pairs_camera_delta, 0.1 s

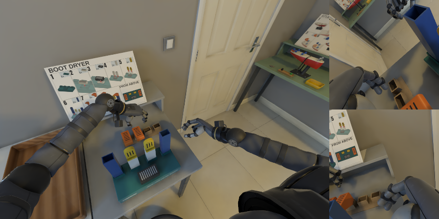R 104 108 668, -81 43 39, -5 -72 69, 28, tips 15 25 125, 24 68 126, 6 68 125, -10 40 66, -22 39 60. L -143 68 716, -5 62 78, -89 34 -32, 58, tips 15 -10 124, 23 -83 126, 6 -83 126, -10 -40 66, -22 -39 60. Base. Camera 750, 0 -69 -73

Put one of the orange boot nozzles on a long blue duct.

R: position x=+0 y=+0 z=+0 rotation rx=+0.0 ry=-0.1 rz=+0.0 grip=+1 thumb thumb_x=+0 thumb_y=+0 thumb_z=+0 index index_x=-1 index_y=+0 index_z=+0 middle middle_x=+0 middle_y=-1 middle_z=+0 ring ring_x=+0 ring_y=+0 ring_z=+0 little little_x=+1 little_y=+0 little_z=-1 | L: position x=-12 y=+16 z=+33 rotation rx=-3.0 ry=+1.4 rz=-1.4 grip=+1 thumb thumb_x=+0 thumb_y=+0 thumb_z=+0 index index_x=-1 index_y=+0 index_z=+0 middle middle_x=+0 middle_y=+0 middle_z=+0 ring ring_x=+0 ring_y=+0 ring_z=+0 little little_x=+0 little_y=+0 little_z=+0 | base forward=+0 left=+0 turn_left=+0.0
